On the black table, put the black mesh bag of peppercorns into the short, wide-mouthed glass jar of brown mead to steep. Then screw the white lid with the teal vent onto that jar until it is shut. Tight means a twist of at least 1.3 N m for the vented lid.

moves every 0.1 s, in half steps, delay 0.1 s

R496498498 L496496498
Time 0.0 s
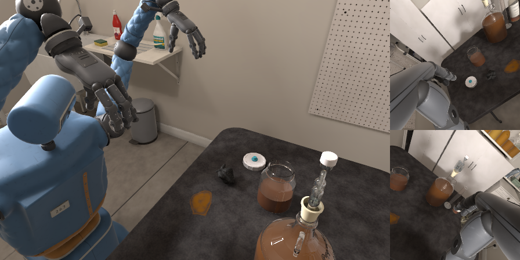C534 R449571372500600500585500447096t517487622i529606624m506607625r482607621e383574347 L485578489500600500415500553096t517513622i529394623m506393625r482393621e421587526

hold
Lr501511502
Lr504542495
L497498501r505563468
Lr504553450
Lr501526455
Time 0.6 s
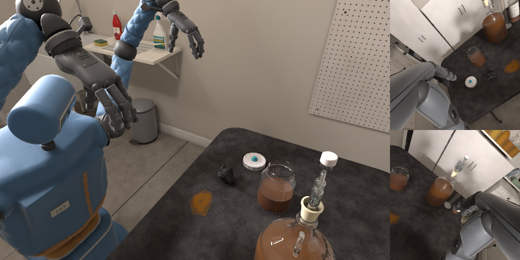C534 R449571372500600500585500447096t517487622i529606624m506607625r482607621e383574347 L485578489500600500415500553096t517513622i529394623m506393625r485421621e421587526

hold
hold
Lr500499495
Rt500499499i500502499
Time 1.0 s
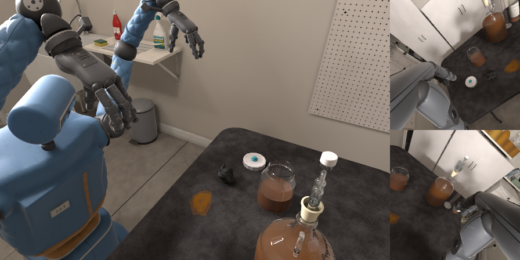C534 R449571372500600500585500447096t517487622i529606624m506607625r482607621e383574347 L485578489500600500415500553096t517513622i529394623m506393625r487461571e421587526

Rt500492497i501509496m500505498r500502499
Rt500484492i502517491m500512493r499509495
Rt500480488i503522484m500520486r498516490
Rt500483487i502517487m500515488r498517488
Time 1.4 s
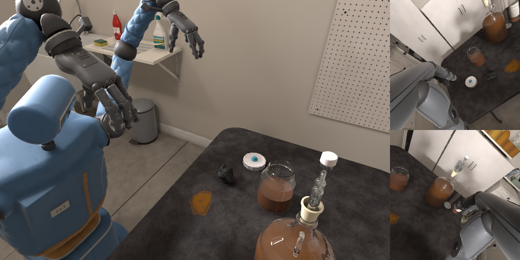C534 R449571372500600500585500447096t517480619i530612621m506612622r482609620e383574347 L485578489500600500415500553096t517513622i529394623m506393625r487460567e421587526

Ri501510490m500510491
Rm500507494r499507494
Rr499506495
Rm500503498
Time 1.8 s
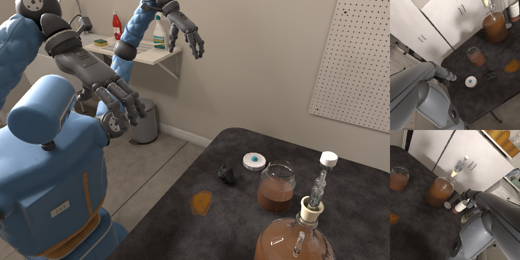C534 R449571372500600500585500447096t517464607i532629608m506627610r480626609e383574347 L485578489500600500415500553096t517513622i529394623m506393625r487460567e421587526

Ri500500499
Rr500501499
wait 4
L494494499
L492494498
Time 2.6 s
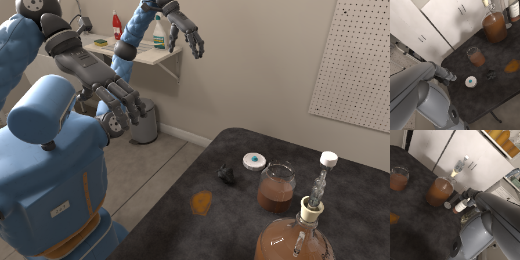C534 R449571372500600500585500447096t517463606i532630606m506631607r480631604e383574347 L485578489500600500415500553096t517513622i529394623m506393625r487460567e421587526

hold
L496496498
hold
hold
R495492502 L495492502e510500503
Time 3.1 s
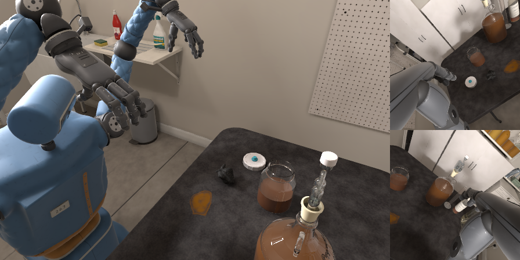C534 R449571372500600500585500447096t517463606i532630606m506631607r480631604e383574347 L485578489500600500415500553096t517513622i529394623m506393625r487460567e421587526

R491478504e496484507 L492478503e522496509
R489460504499500497500e492470512 L491462504499500497500e528484512
R493454501e493464514 L492454503e523472507
R496460498e496466513 L496458498500500500500e521466504
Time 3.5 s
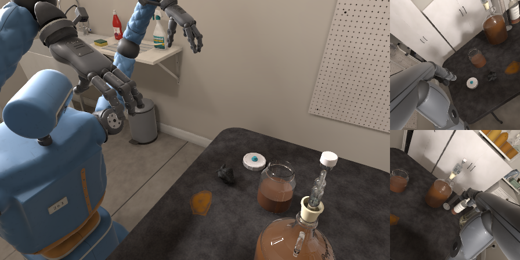C534 R448565373501600499585499447096t517463606i532630606m506631607r480631604e381570349 L484572490501600499415501553096t517513622i529394623m506393625r487460567e424585528

R503474495e501474507 L504472493e519472503
R506492492502500501500e505490503 L505490494501500503500e518488500
Re506502501 Le513500497
R499500497500500500500
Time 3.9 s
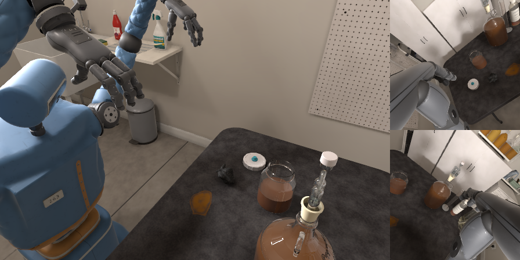C534 R448560373500600500585500447096t517463606i532630606m506631607r480631604e381564351 L484567489500600500415500553096t517513622i529394623m506393625r487460567e427580529

hold
hold
L496496498
hold
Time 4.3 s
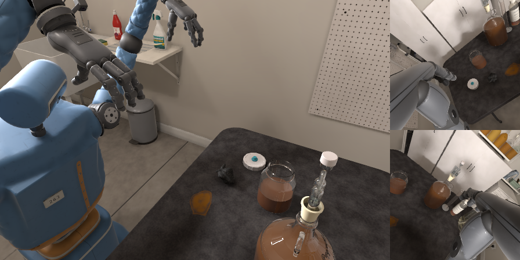C534 R449561372500600500585500447096t517463606i532630606m506631607r480631604e381564351 L485567489499600500415500553096t517513622i529394623m506393625r487460567e428580528

R500500500503502499500
R504500502505502498500 L496496500
R506502505509502496500
R510504507510504494500
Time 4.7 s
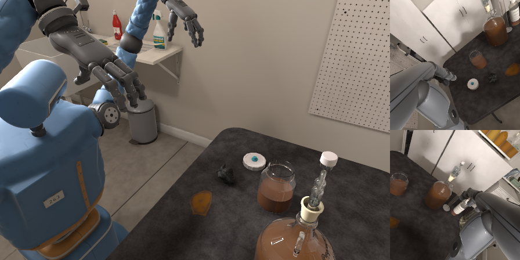C534 R450561373501600502584500446096t517463606i532630606m506631607r480631604e381565351 L485568489499600500415500553096t517513622i529394623m506393625r487460567e428580528

R513506509513506493500
R517508511515506492500
R519508512520506492500e508506488
R521508515522508491500e507504490
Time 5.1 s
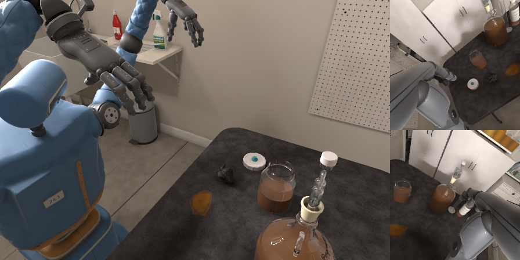C534 R454563376507599513582502443096t517463606i532630606m506631607r480631604e383566349 L485568489499600500415500553096t517513622i529394623m506393625r487460567e428580528

R524510519524510492500e509508491
R526512520529510492500e513512488
R528512521531512491500e514514485
R530510521535514493500e514516485
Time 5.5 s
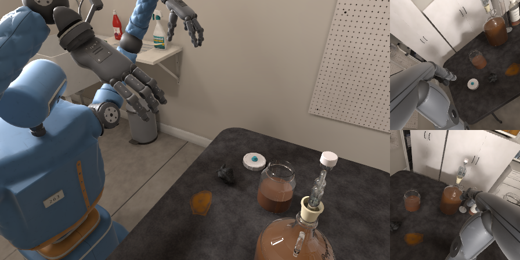C534 R460565380513595529579508439096t517463606i532630606m506631607r480631604e384568346 L485568489500600500415500553096t517513622i529394623m506393625r487460567e428580528

R528510525538514495500e514516485
R527512527541516494500e514518480
R529512528545518495500e514520480
R529510528549520500500e513520482
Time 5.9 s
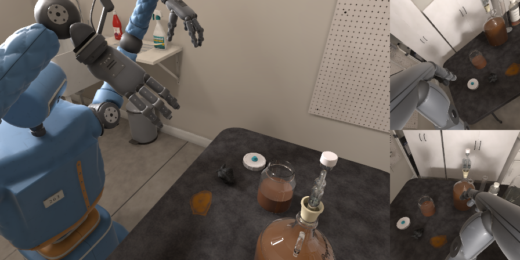C534 R468568387523580555571525434096t517463606i532630606m506631607r480631604e386571342 L485568489499600500415500553096t517513622i529394623m506393625r487460567e428580528

R526510529552520504500e514522480
R524510528555522505500e516522477
R525512526558524509500e516524477
R523510525561524512500e515526479
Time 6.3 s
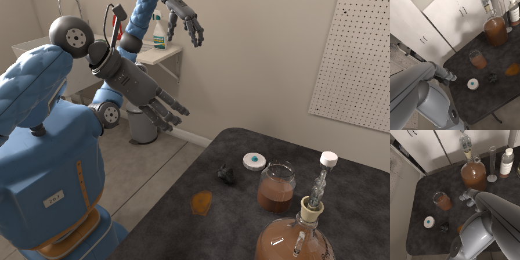C534 R474570394531557576561549438096t517463606i532630606m506631607r480631604e389575338 L485567489500600500415500553096t517513622i529394623m506393625r487460567e428580529

R522510522562524515500e515526479
R521510520564526519500e516528477
R518510518568526525500e516530477
R517512515570526530500e516532477
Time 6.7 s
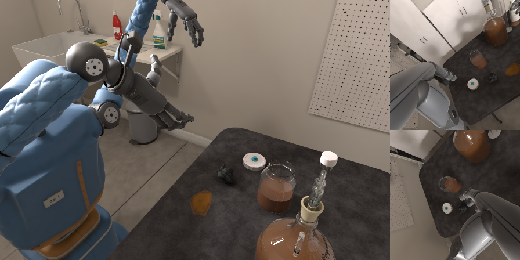C534 R481572399542522588543581459096t517463606i532630606m506631607r480631604e391580333 L485567489499600500415500553096t517513622i529394623m506393625r487460567e428580528

R520512510570526535500e515534479
R516514508573526538500e513532478
R515518505573526543500
R513518502573524547500
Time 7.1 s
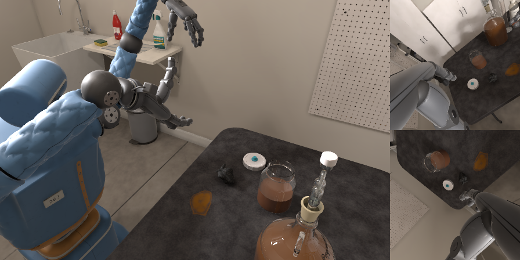C534 R487574402561485578511599510096t517463606i532630606m506631607r480631604e394586327 L485568489500600500415500553096t517513622i529394623m506393625r487460567e428580528

R512522499573524550500
R513524496573522554500
R513526493574520557500
R510528494575518560500
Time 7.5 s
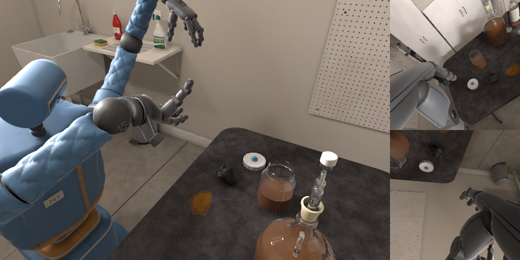C534 R491579401581476553481576563096t517463606i532630606m506631607r480631604e396594322 L485567489500600500415500553096t517513622i529394623m506393625r487460567e428580528

R506532492575518560500
R505534489574516562500
R506534487574514562500
R505536489574512562500e507548481
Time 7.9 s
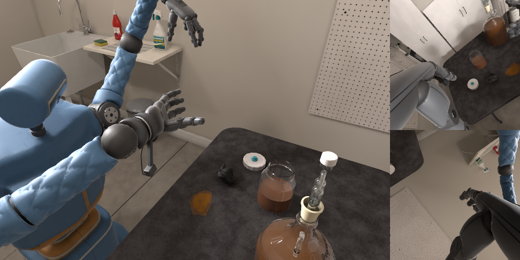C534 R494587399594491533470525592096t517463606i532630606m506631607r480631604e396601318 L485567489500600500415500553096t517513622i529394623m506393625r487460567e428580528

R504538488573510563500e510548485
R504538487574510562500e505544485
R503536486573510561500e503542486
R501538485573508559500
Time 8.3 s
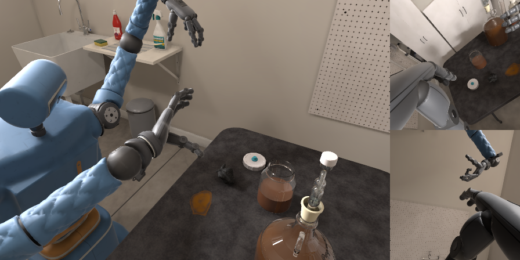C534 R496596396594520528483458589096t517463606i532630606m506631607r480631604e397609314 L485567489500600500415500553096t517513622i529394623m506393625r487460567e428580528

R501536485573508556500
R502540483571508555500
R503538481568510552500e499536488
R502538479566510551500e498530490
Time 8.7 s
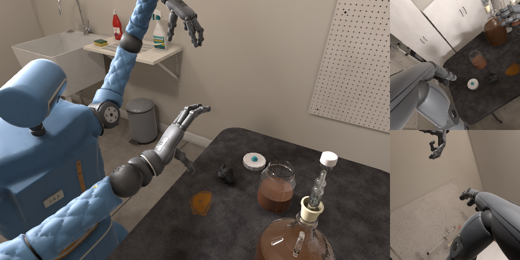C534 R496606393582541539517417553096t517463606i532630606m506631607r480631604e396617311 L485567489500600500415500553096t517513622i529394623m506393625r487460567e428580529

R502538479565508548500e496532489
R500538478563510545500e497534492
R501540476560512541500e496532491
R500538478557512537500e496530494
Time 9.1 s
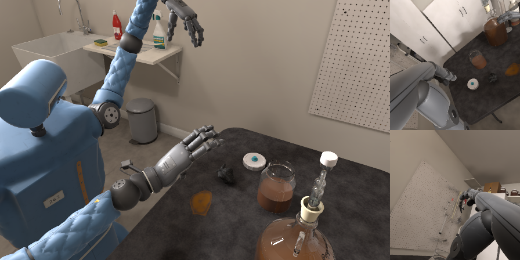C534 R497617388568545558555416501096t517463606i532630606m506631607r480631604e395624308 L485567489500600500415500553096t517513622i529394623m506393625r487460567e428580528

R500540478556512537500e496528494
R498538477553512533500e495526493
R496538476547512530500e496524496
R495536478544512529500e496522496
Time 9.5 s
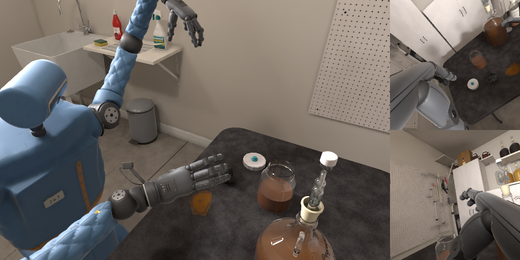C534 R497626383563536569573442464096t517463606i532630606m506631607r480631604e394630306 L485568489499600500415500553096t517513622i529394623m506393625r487460567e428580528

R495536479541512525500e496520496
R496534480538512523500e496518498
R496530482534512521500e496516498
R493528483529512519500e496516498
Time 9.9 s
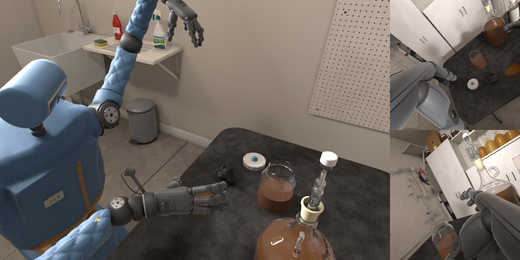C534 R497634379564526573577471443096t517463606i532630606m506631607r480631604e393634305 L485567489500600500415500553096t517513622i529394623m506393625r487460567e428580529

R495526484526510515500e496514496
R494520486522510513500e498510499
R494518490517508511500e498510499
R495512493514506507500e500508500
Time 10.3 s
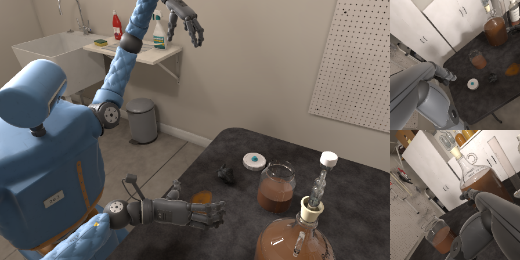C534 R496640376567520572574492433096t517463606i532630606m506631607r480631604e392637304 L485567489499600500415500553096t517513622i529394623m506393625r487460567e428580528

R495512493511506505500e500506500
R496506496506504505500e500504500
R496502498
R498498499502500501500
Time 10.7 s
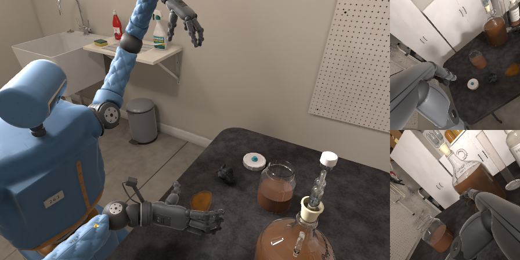C534 R496642375568518571572500431096t517463606i532630606m506631607r480631604e391638304 L485567489499600500415500553096t517513622i529394623m506393625r487460567e428580528

hold
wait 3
R496496500
R494494499
hold
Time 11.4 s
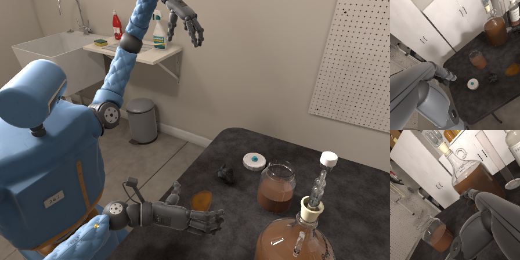C534 R496642375568518571572500431096t517463606i532630606m506631607r480631604e391638304 L485567489500600500415500553096t517513622i529394623m506393625r487460567e428580528

hold
hold
L497498501
L499502506500498500500
L504510513497494501500
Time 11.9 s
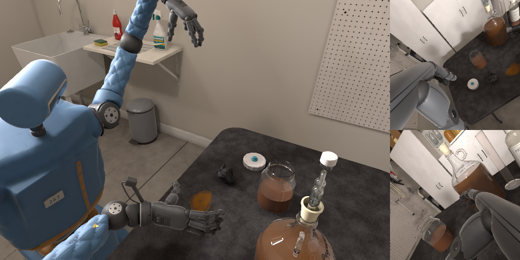C534 R496642375568518571572500431096t517463606i532630606m506631607r480631604e391638304 L485568489500600500415500553096t517513622i529394623m506393625r487460567e428580528

L511520523496488503500
L518530531496486504500
L523540538495482506500e504528520
L528552543494480508500e504534524
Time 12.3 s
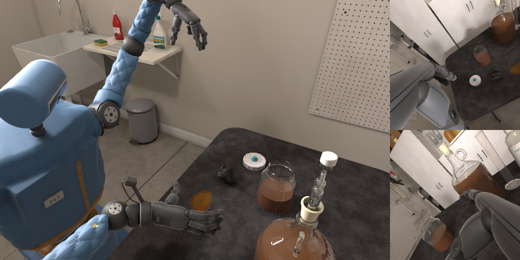C534 R496642375568518571572500431096t517463606i532630606m506631607r480631604e391638304 L489574495497600496411499545096t517513622i529394623m506393625r487460567e429585532

L531562545494478508500e510542525
L537572543493478510500e514550525
L540582536494478513500e520556523
L540592527494478513500e523560521
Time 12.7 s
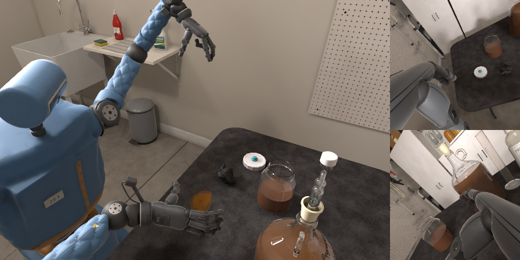C534 R496642375568518571572500431096t517463606i532630606m506631607r480631604e391638304 L497589504490599490405494529096t517513622i529394623m506393625r487460567e430594538

L542600514496480513500e528564516
L545604500496482512500e533566510
L544604484499486511500e538568504
L544604466500490509500e545566495
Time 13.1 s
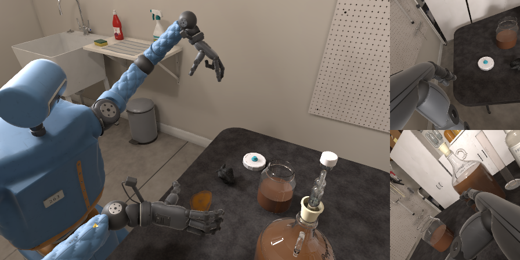C534 R496642375568518571572500431096t517463606i532630606m506631607r480631604e391638304 L505609506483597485402486517096t517513622i529394623m506393625r487460567e436609541

L541600449501492507500e548562488
L536594433504496506500e555558478
L532582418505500503500e560554474
L528572404505502498500e560550465
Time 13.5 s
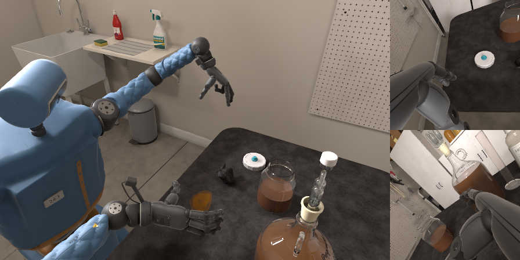C534 R496642375568518571572500431096t517463606i532630606m506631607r480631604e391638304 L516634494477596485403479511096t517513622i529394623m506393625r487460567e445622540

Re503500504 L522558397506506496500e559542458
L515550394507508495500e558534455
L510534391506510487500e556524450
L502528394506510487500e547516454
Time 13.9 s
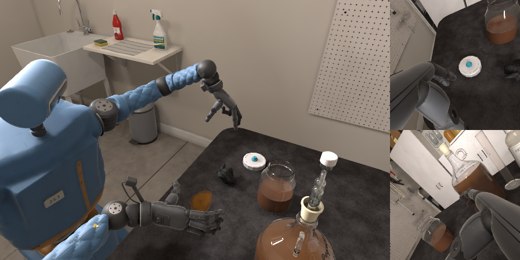C534 R496642375568518571572500431096t517463606i532630606m506631607r480631604e391638304 L521646474479597490403481513096t517513622i529394623m506393625r487460567e457631531

L496518400506510487500e543508454
L491510406504512487500e542502452
L489506414504512487500e536500455
L487504427504510487500e529496459
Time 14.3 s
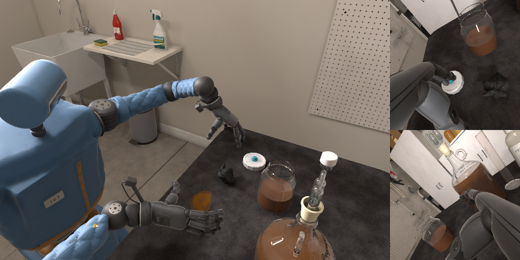C534 R496642375568518571572500431096t517463606i532630606m506631607r480631604e391638304 L521651449489599496403490522096t517513622i529394623m506393625r487460567e467633522

L486500439504508488500e523494467
L487498451503508490500e520494470
L490498462502506492500e516498477
L490496475501504494500e511498483
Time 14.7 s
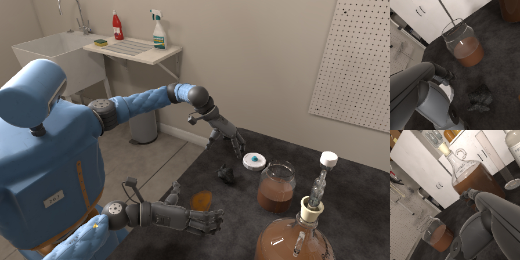C534 R496642374568518571572500431096t517463606i532630606m506631607r480631604e391638304 L519652437498600500404498528096t517513622i529394623m506393625r487460567e472631514

L494496486
hold
hold
hold
hold
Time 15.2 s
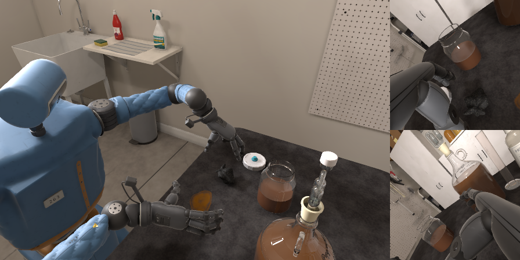C534 R496642375568518571572500431096t517463606i532630606m506631607r480631604e391638304 L518652434499600500404499529096t517513622i529394623m506393625r487460567e473631512

L501512494
L504528488499500497500
L504542482
L505548480
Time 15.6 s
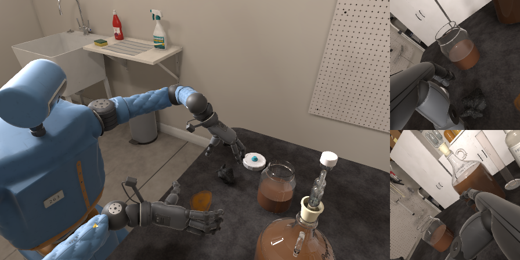C534 R496642375568518571572500431096t517463606i532630606m506631607r480631604e391638304 L519656433500600500404500529096t517513622i529394623m506393625r487460567e473632512

L504554484500502500500
L503554490
L500546496
L499532497
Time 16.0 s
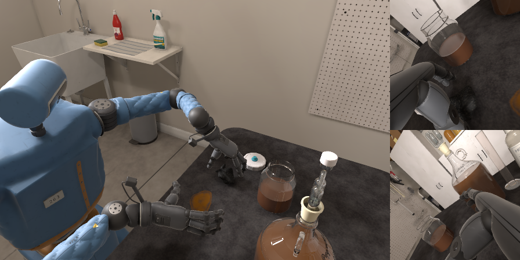C534 R496642375568518571572500431096t517463606i532630606m506631607r480631604e391638304 L521669430500600500405500530096t517513622i529394623m506393625r487460567e474636511

L496514498
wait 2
Lt500497501i500502501m500503500
Lt500495501i500504501m500505500
Lm500505500
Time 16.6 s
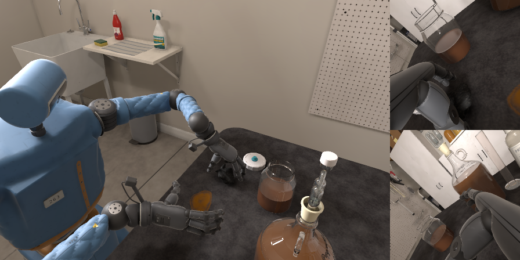C534 R496642375568518571572500431096t517463606i532630606m506631607r480631604e391638304 L521672430500600500405500530096t517513622i529394624m506394625r487460567e473638512

Lt500497501i499505501m500505500
Lt500494501i499506500m500505500
Lt500493500m500505500
Li500504500m500505500
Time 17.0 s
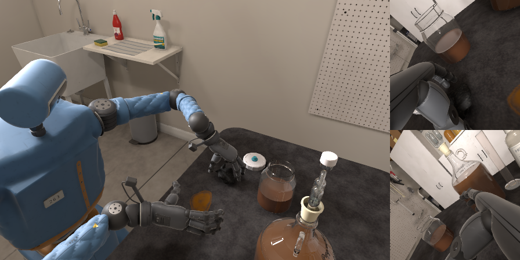C534 R496642375568518571572500431096t517463606i532630606m506631607r480631604e391638304 L521672430500600500405500530090t517507623i528401625m506400625r487460567e473638512

Lt500497500i500504500m500505500
Lt500495500i500505500m500505500
Lt500494500m500505500
Li500504500m500505500
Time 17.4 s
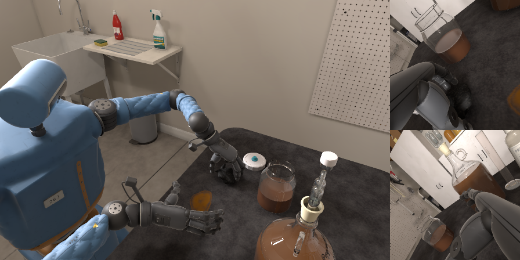C534 R496642375568518571572500431096t517463606i532630606m506631607r480631604e391638304 L521672430500600500405500530077t517500624i528407625m506406624r487460567e473638512

Lt500495500i500505500m500505500
Lt500495500i500505500m500505500
Lt500495500i500505500m500505500
Lt500495500i500505500m500505500
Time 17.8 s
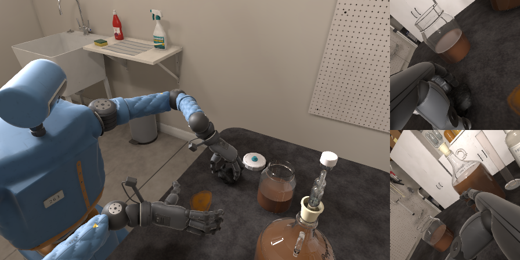C534 R496642375568518571572500431096t517463606i532630606m506631607r480631604e391638304 L521672430500600500405500530064t517493624i527413625m506412625r487460567e473638512

Lt499495500i500505500m500505500
Li500505500m500505500
Lt500496500i500505500m500505500
Lt500496500i500505500m500505500
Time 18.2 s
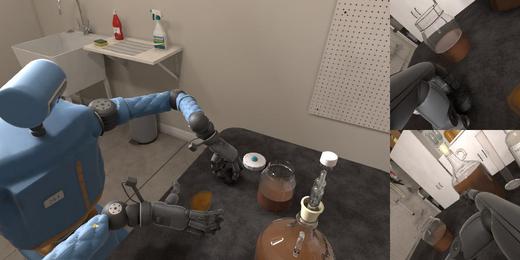C534 R496642375568518571572500431096t517463606i532630606m506631607r480631604e391638304 L521672430500600500405500530054t517488624i527418625m506418625r487460567e473638512

Li500505500m500505500
Lt500496500i500505500m500505500
Lt500496500i500505500m500505500
Lt500495500i500505500m500505500
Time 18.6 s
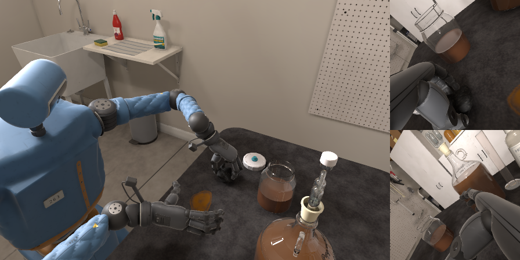C534 R496642375568518571572500431096t517463606i532630606m506631607r480631604e391638304 L521672430500600500405500530047t516486624i526422625m506423625r487460567e473638512

Li499506500m500506500
Li499506500m500506500
Lt501495500i499506500m500506500
Lt501499500i499507499m500507499
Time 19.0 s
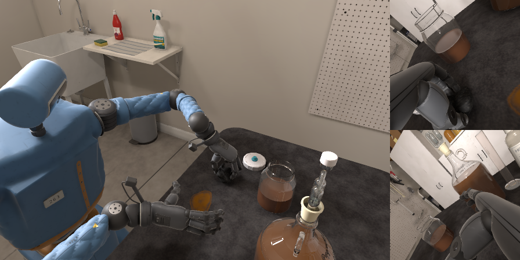C534 R496642375568518571572500431096t517463606i532630606m506631607r480631604e391638304 L521672430500600500405500530042t516485624i526426625m506428625r487460567e473638512

Li499508499m500507499
Li499508499m500507499
Lm500507500
Lt500497500i499506500m500507500
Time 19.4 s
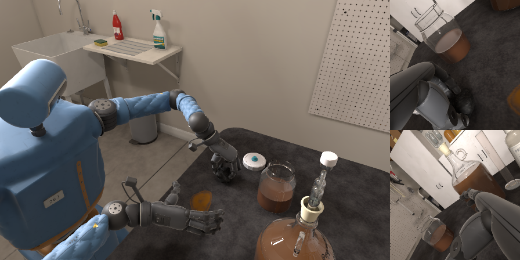C534 R496642375568518571572500431096t517463606i532630606m506631607r480631604e391638304 L521672430500600500405500530038t517488624i525432625m506433625r487460567e473638512

Li499506500m500507499
Li499507500m500508499
Li499509499m500508499
Li499509499m500508499
